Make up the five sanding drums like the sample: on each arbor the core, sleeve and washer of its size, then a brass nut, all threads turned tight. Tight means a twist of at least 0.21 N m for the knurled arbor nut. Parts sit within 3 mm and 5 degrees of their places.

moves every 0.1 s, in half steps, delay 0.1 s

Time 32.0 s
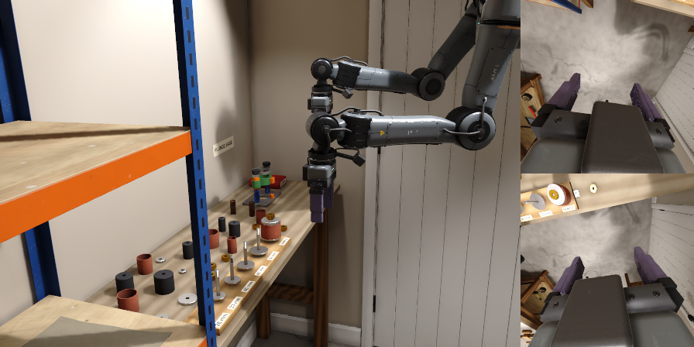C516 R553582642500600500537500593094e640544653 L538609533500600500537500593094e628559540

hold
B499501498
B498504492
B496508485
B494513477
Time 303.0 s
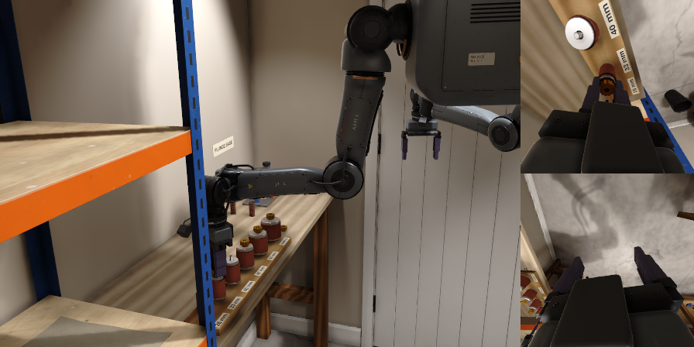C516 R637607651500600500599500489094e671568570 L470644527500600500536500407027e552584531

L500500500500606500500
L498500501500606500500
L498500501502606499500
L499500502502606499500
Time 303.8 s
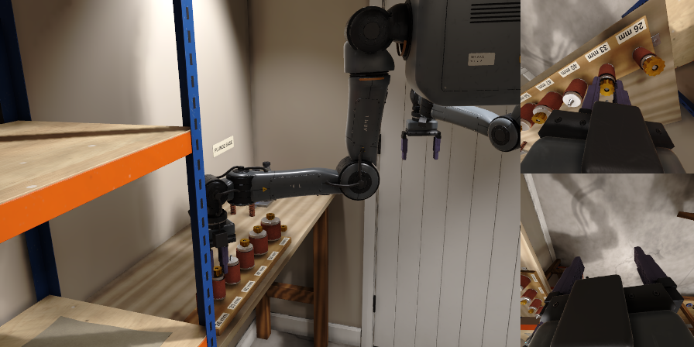C516 R637607651500600500599500489094e671568570 L470644526500600500408500462027e559585532

L501500504502606499500
L501500504500606500500
L501500504500606500500
L503500503502606499500
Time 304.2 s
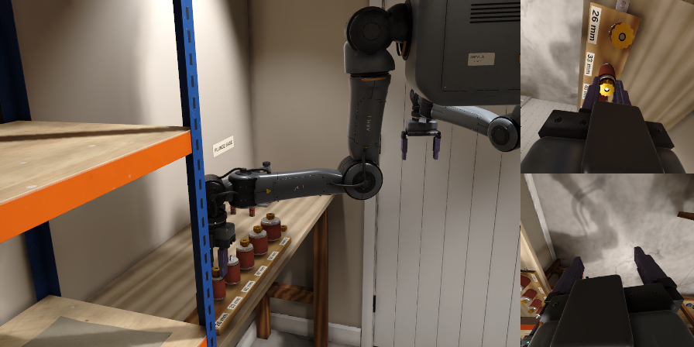C516 R637607651500600500599500489094e671568570 L470644526500600499409500542027e561585533

L503500503501606498500
L503500503499606498500
L503500503499606498500e486498508
L502500501501606498500
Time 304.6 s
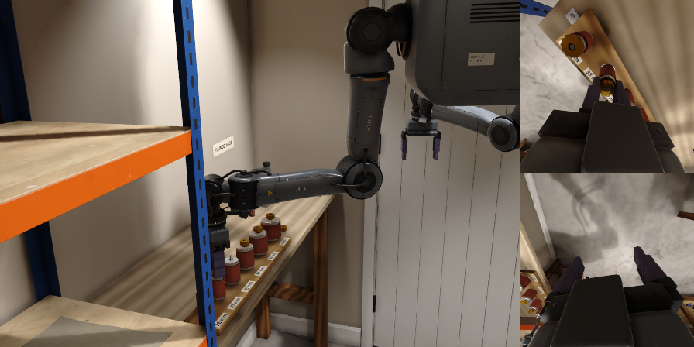C516 R637607651500600500599500489094e671568570 L470644527499600500469500595027e560585534

L502500501499606498500
L502500501499606498500
L504500501499606498500
L502500501500606500500
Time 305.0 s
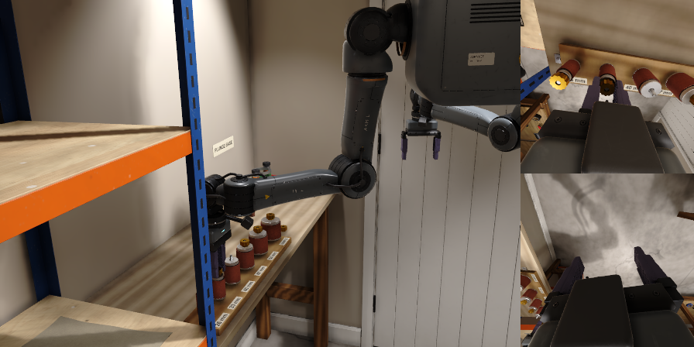C516 R637607651500600500599500489094e671568570 L470644527500600500557500582027e555585535

L502500501500606500500
L502500499500606500500
L502500499499606498500
L502500499499606498500e487496497
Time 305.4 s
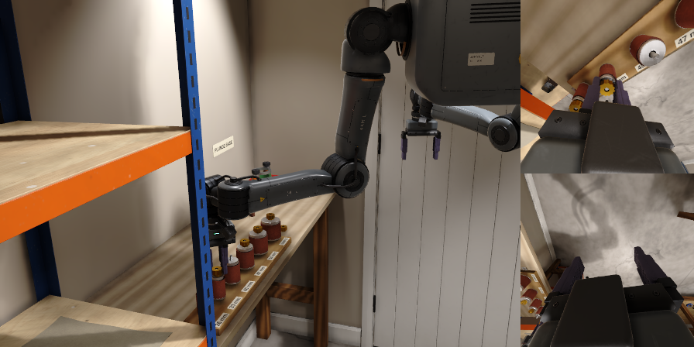C516 R637607651500600500599500489094e671568570 L470644527500600500597500524027e552584535

L502500499500606500500e498498499
L502502499500606500500e498500501
L502502499500606500500e502502501
L500502500500606500500e502500499
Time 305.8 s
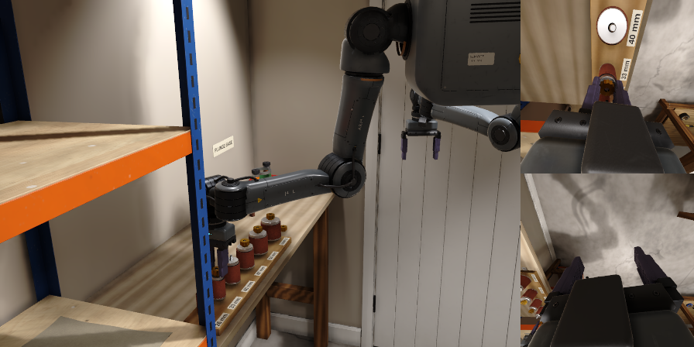C516 R637607651500600500599500489094e671568570 L470644527500600500583500445027e550584535

L500502500500606500500e500498500
L500502500500606500500e500498500
L500502500500608500500e499498498
L500500500500600500500e498498499
